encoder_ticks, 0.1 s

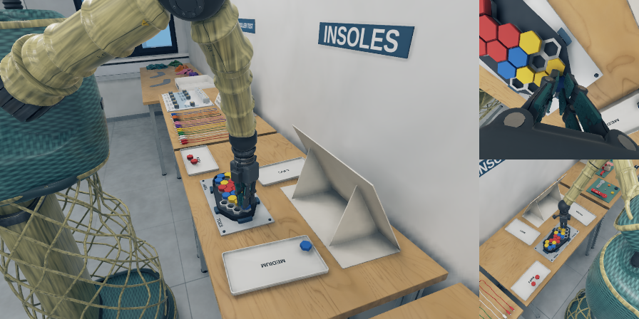R joints 122 40 19 120 -89 -37 35, 590 -303 70, 0 -1 -100, 48 -88 0, 12. Torso joints 808. Base. Camera 329 -1034 641, 28 84 -47, 94 -34 -4
3441,2499,2264,3417,1037,1625,2451,12,808,0,0,2048

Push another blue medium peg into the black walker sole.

3445,2498,2264,3418,1044,1621,2447,13,807,0,0,2048
